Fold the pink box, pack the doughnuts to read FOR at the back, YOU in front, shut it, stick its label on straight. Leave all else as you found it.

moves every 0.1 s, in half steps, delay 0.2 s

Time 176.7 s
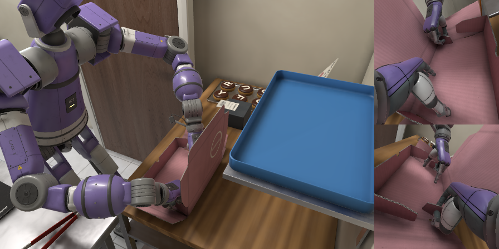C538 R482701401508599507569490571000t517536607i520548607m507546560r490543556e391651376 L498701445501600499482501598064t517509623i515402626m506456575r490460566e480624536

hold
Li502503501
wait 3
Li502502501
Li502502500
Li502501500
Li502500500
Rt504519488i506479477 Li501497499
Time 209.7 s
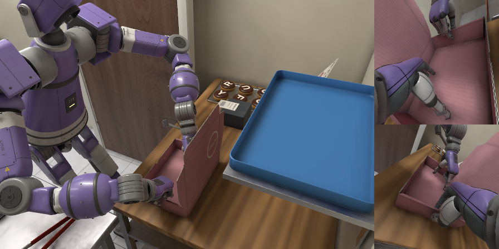C538 R470696401504600505559494581002t515534622i517556622m507545563r489543556e384648371 L493702442501600499476501597071t515513622i515398624m506456574r490460566e482621533

Lt502492502
Li501511503
Lt501492502
hold
Lt501493502
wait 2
R504516501502500500500 Lt501494501
R504516499505500497500
R503516497509500494500
R503514495509500494500 Lt501495500
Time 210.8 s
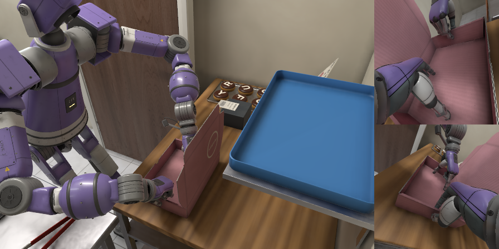C538 R470696401504600506559493581002t515534622i517556622m507545563r489543556e383649371 L493702442501600499476501597071t515513622i515398625m506456574r490460566e482621533

R503512497507500496500
hold
R504510501500500500500 Lt501497501
R504510501498500500500
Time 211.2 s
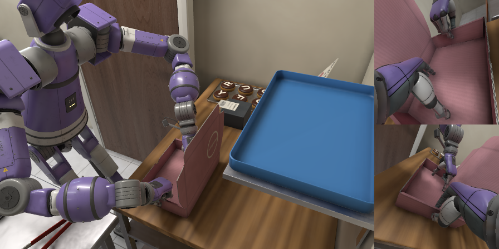C538 R469696401508599511558487580000t515535622i517556622m507545563r489543556e382649372 L493702442501600499476501597069t515511622i515399625m506456574r490460566e482621533

R504510501498500500500 Lt501497501
hold
hold
hold
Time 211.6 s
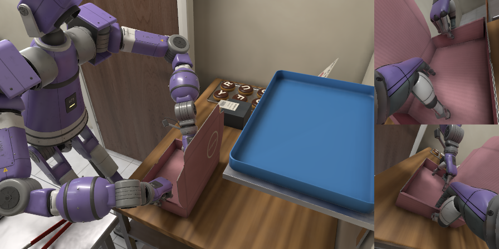C538 R469696401507599509558488581001t515535622i517556622m507545563r489543556e382649371 L493702442501600499476501597069t515512622i515399625m506456574r490460566e482621533

hold
Li501509502
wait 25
R507516503497500503500t504530486i505475486m500500499r500500499
R508522507495500505500t503523491i503481491
R508524507495500505500t502517494i502488495
R505526505497500505500t501513496i499492497
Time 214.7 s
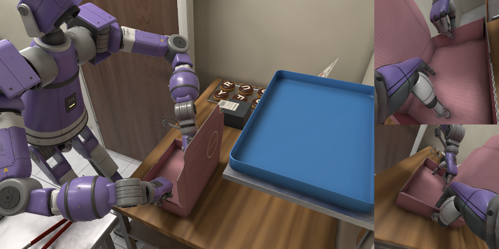C538 R470696401506600507558491581001t516535622i519556622m507545563r489543556e383649372 L493702442501600499476501597068t515511622i515399625m506456574r490460566e482621532

R501526506t499510497i497495498
Rt500509498i499498500
Rt501509498i500500501
R502516502500500500500t502508499i500500501
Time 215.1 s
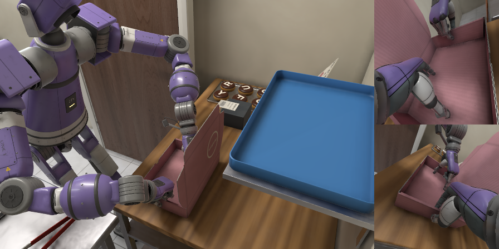C538 R470698401504600506559493581005t514532623i517557622m507545562r489543555e384649372 L493702442501600499476501597068t515511622i515399625m506456574r490460566e482621532

Rt502507499
Rt502506499 Lt501497500
hold
Rt502505499
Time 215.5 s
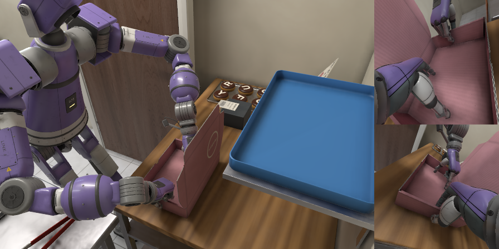C538 R470699401504600505559493581006t514531623i516559624m507545562r489543555e384649372 L493702442501600499476501597069t515511622i515399625m506456574r490460566e482621533

Ri500499499 Lt502497501
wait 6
Rt501505499
hold
hold
hold
Li500509502
hold
hold
hold
hold
Lt503497501
hold
hold
hold
Lt503497500
hold
hold
Lt503496501
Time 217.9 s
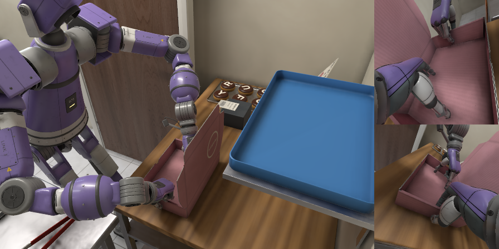C538 R470699401504600505559493581006t514531624i516559623m507545562r489543555e384649372 L494702442501600499476501597069t516511622i515399625m506456574r490460566e482621533

hold
Rt502508498i501496499m500500501r500500501
R500502498504500499500t503520493i502484494m500499502r500499502
R499496496505500497500t505533485i505472486
R499494496507502494500t506536482i506469483
R499492496509502494500t506537482i507468482m499500500r500501499
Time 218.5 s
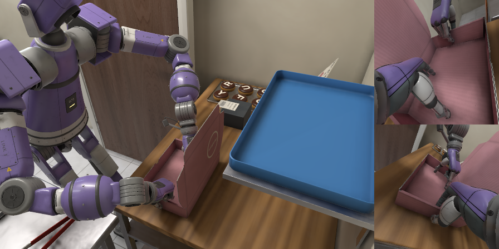C538 R470699401505600507558491581003t514533623i516558623m507544564r489542557e383649372 L494702442501600499476501597068t516511622i515399625m506456574r490460566e482621533

R499492496t506538481i506468481m500501499 Li500508502
R499492496t507538481i507468481
R500494498500500500500t506538480
R502496500498500500500 Li500508501
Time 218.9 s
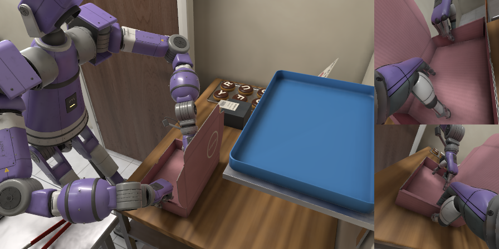C538 R470698401507599510559487580000t514535623i517554622m507546563r489543556e382650372 L494702442501600499476501597068t516511622i516399625m506456574r490460566e482621533

R502496502t506540479i506473483 Li500507501
hold
hold
Li500508502
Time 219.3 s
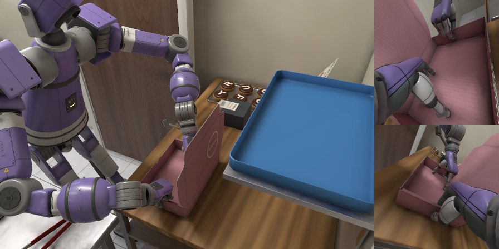C538 R470698401507599509559489580000t515536624i517551622m507546563r489543556e382650372 L494701442501600499476501597068t517511622i516399625m506456574r490460566e482621533

Li500509502
hold
Li500510502
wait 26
R503502503500500502500t506537480i505475484
R503510505498500502500t505530486i504481490r500500499
R504516507t504523491i502488494m500499500
R503522505t503519493i501492496e504502501
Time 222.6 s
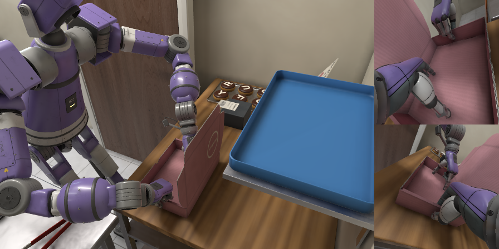C538 R470698401506599509559489580000t515536624i517551622m507546562r489543556e382650372 L494702442501600499476501597068t517511623i515399625m506456574r490460566e482621533

R503528505t503517494i501495498 Li501509502
R501532506t502515495i501497499
R502534508t501513496i500498500
R502534508t501513497i500499500
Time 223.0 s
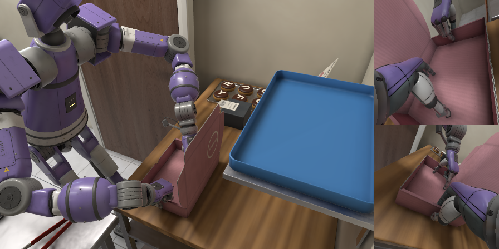C538 R470699401507599508559489580000t515534624i517550622m507546561r489543555e383649372 L493702442501600499476501597067t516510623i515400625m506456574r490460566e482621532

Rt501513497i499500500
R499532506t502513496i500501500
Ri500502501 Li502509502
Rt502513497
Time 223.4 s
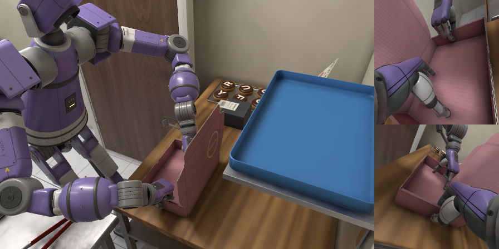C538 R470699401508599507559489580002t514531625i517551622m507545559r489543555e383649372 L493702442501600499476501597067t516510623i515399625m506456574r490460566e482621532

hold
hold
hold
hold
hold
hold
Ri500501500
Rt502513497
Li502509502
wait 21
R498520502t501512497m499500502r500500501 L499512506
R498506500t501502500i498510503m499499506r500499503 L499504506
R500492500501498504500t500481501i497530504m499498511r501497506 L499490504
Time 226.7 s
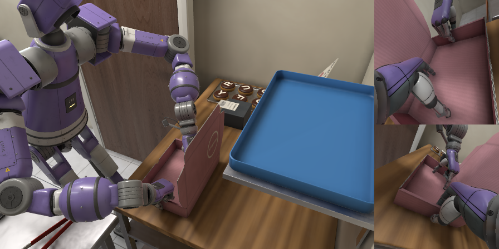C538 R470699401508599508559489580003t514531625i517553623m507545559r489543555e383650372 L493702442501600499476501597067t517510623i516399625m506456574r490460566e482621533

R500476502t501468500i498540502m500498510r500499507 L499470504
R500454502t501470499i500531499r500499506 L500446502t498503501i500502501
R498438498m500500506r500499505 L498430500t497504500i499490498
R498432498i500505499 L498426500i498488497e507456513
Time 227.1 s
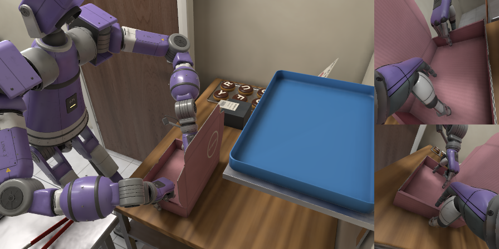C538 R471694402506600508558490581049t515503626i515592626m506543569r490541563e383648370 L494695443500600500476500597062t518509623i517407627m506456574r490460566e482618535

R498436500 L500428500i499490497
R500446502 L500442500t499501500
R500458500 L498456500
R500478500 L498478500
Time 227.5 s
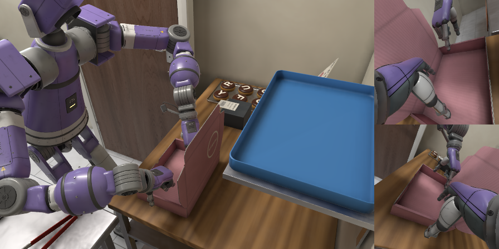C538 R470681402506600508558490581058t515497625i515597625m506543574r490540566e384644367 L494682443500600500476500597071t516512623i515395624m506456574r490460566e483610538

hold
hold
hold
hold
